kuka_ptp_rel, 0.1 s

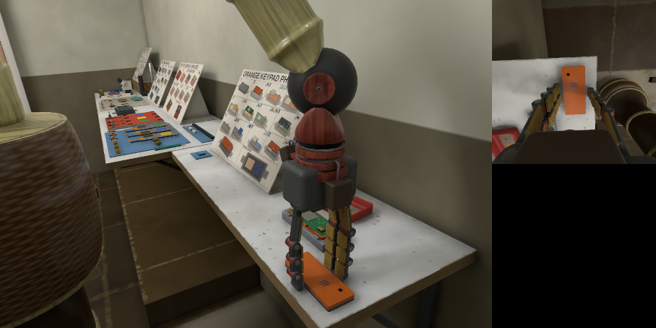R joints 55 40 31 75 0 33 47, 397 -523 782, 0 -1 -100, -98 21 0, 60. Torso joints 249. Base. Camera 90 -770 1112, 55 75 -36, 79 -61 -6

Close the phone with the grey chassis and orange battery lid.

GRIP(39.6)
